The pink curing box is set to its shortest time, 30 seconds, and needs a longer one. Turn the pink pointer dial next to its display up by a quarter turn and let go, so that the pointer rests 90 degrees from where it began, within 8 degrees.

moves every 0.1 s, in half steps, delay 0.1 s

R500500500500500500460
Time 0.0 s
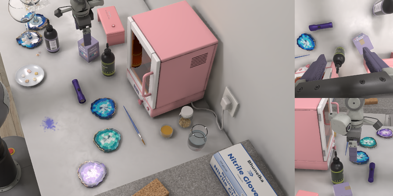C554 R448810552500600500459500591094e385705519

R507506492499498496460
R518514484497496490460
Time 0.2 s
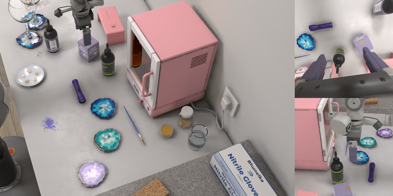C554 R448810552500600500459500591094e385705519

R534530466494492479460
R554546452491490469466
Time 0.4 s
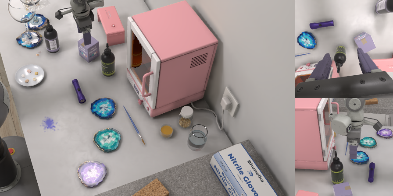C554 R450812551504600499458502591056e385705519

R570560437490486460500
R581570425486484453500
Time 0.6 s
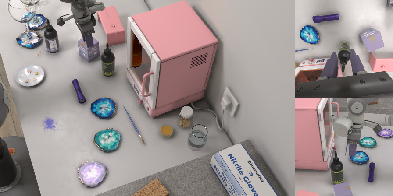C554 R455816546514599497456509589033e386706520

R589574419484480447500
R592578417485480444500
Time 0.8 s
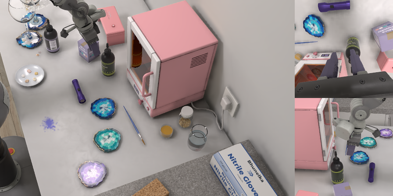C554 R462823539528596494453519586033e387708521

R592576417485480444500
R591576418485480444500
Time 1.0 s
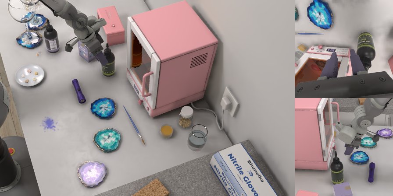C554 R471830532544590492452531582033e389712526

R591572418485480444500
R592568420483478442500
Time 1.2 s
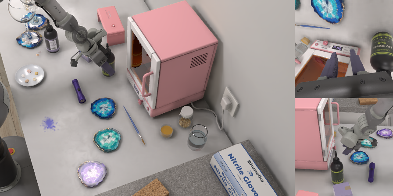C554 R479837525558581491454542578033e392720536

R586562422483480445500e540686595
R578556430484482449500e538686566
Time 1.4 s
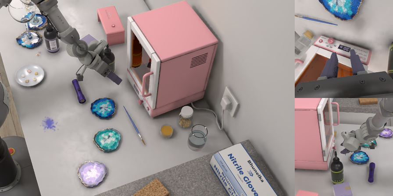C554 R487843518571570492457553573033e396734547

R563546441487486457500e534664537
R550538454490488464500e528634517
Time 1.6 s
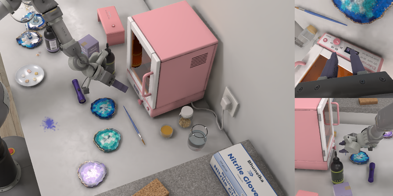C554 R493848512581559493461562568033e399750553

R534526466492490473500e519600505
R522518476494494482500
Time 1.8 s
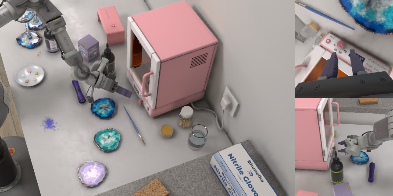C554 R498851508586550494465567565033e402762555

R512510486497496490500
R507504492
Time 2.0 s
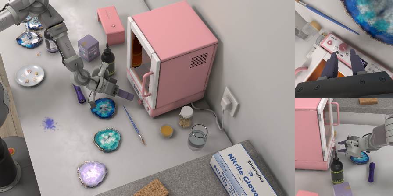C554 R499853506589546495467570564033e403769555

R503502498500500497500
hold
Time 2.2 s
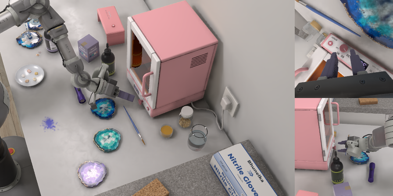C554 R500853505589545495468570563033e404771554

hold
R500500500
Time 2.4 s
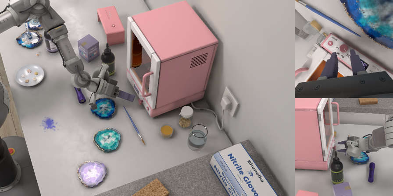C554 R500853506589545495468571563033e404771554

R506504498
R512508496
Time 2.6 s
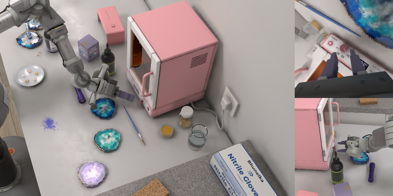C554 R500853505589545495468571563033e404771555

R519512495500502500500
R525516496
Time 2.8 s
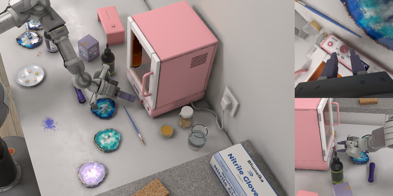C554 R502854505589545495468571563033e405772554

R529516498
R529516495
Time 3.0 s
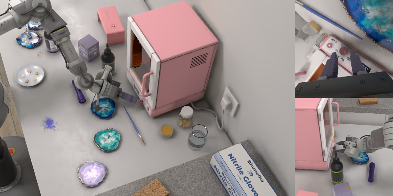C554 R504856505589545494469571564033e406774553

R526512495
R520510497
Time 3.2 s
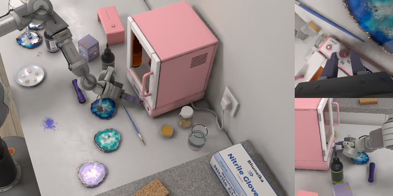C554 R507857505589545494469571564033e407775552

R516506498
R510504500
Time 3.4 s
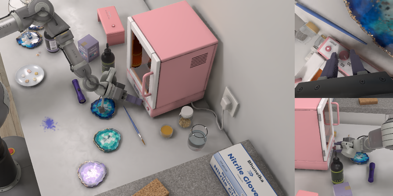C554 R508858504589545494469571564033e408776550

R506502501
hold
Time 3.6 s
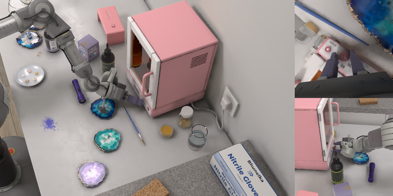C554 R509859504589545494469571564033e409777550

hold
R500500500500500500467
hold
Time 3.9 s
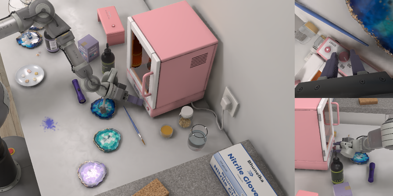C554 R510859504589545494469571564033e409777550

hold
hold
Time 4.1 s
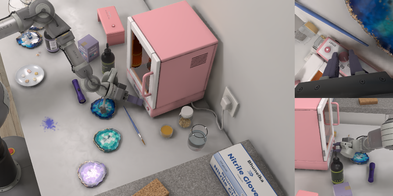C554 R510859504589545494469571564026e409777550

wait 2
R498498501504500502500
R498498501509500506500
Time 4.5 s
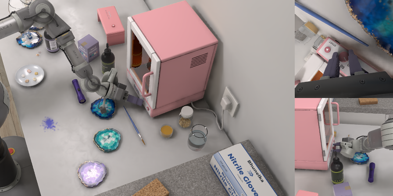C554 R510859504589545494469571564026e409777550

R498500501517500509500
R498500501524500512500
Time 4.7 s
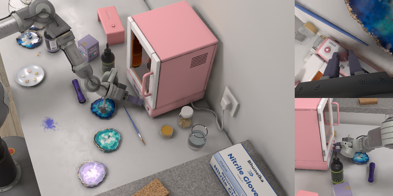C554 R510859504589546495468569565026e409776549

R498500501529500515500
R498500501533500517500
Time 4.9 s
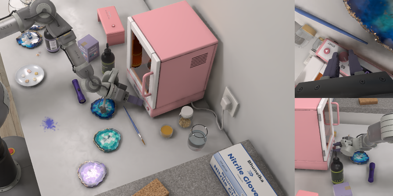C554 R510859504587549499466563570026e412772545

R498500501536500518500
R498500501536500518500e528452431
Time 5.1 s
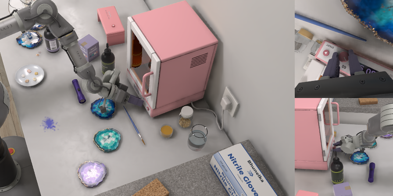C554 R510859504585553504463553576026e415766539

R498500501536500518500
R498500501536500518500
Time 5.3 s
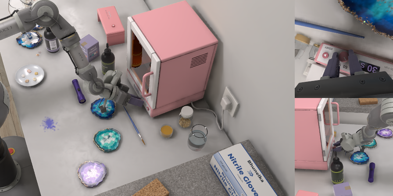C554 R509859505581557510460542581026e418761532

R498500501538500516500
R498500501538500516500
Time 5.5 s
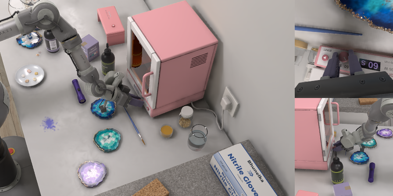C554 R509859505578560517458530586026e420758526

R498500501538500516500
R498500501536500518500
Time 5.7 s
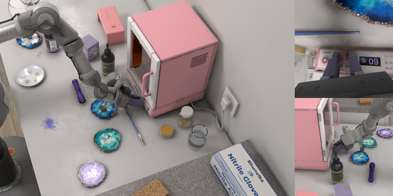C554 R509859505575562524457518588026e422756518

R498500501536500518500
R498500501536500518500
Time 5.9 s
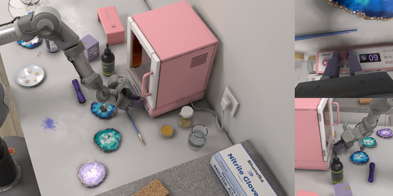C554 R509859505571563531456505590026e424754512

R498500501536500518500
R498500501538500516500
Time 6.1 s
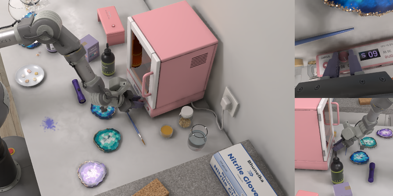C554 R509859505567563538456492590026e425754505

R497500502538500516500
R497500502538500516500
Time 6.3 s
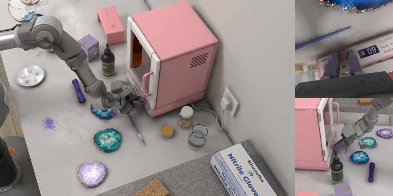C554 R509859505564562546457479588026e426755500

R497500502537500519500
R497500502537500519500
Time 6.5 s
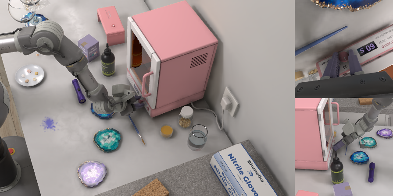C554 R509859505561559553459467585026e426757495

R498500501538500516500
R498500501538500516500
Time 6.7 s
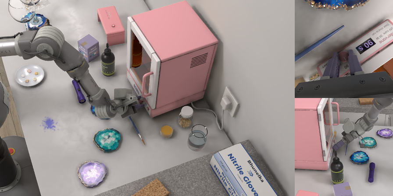C554 R509859505557556560461454580026e427759491

R498500501534500514500
R498500501531498514500
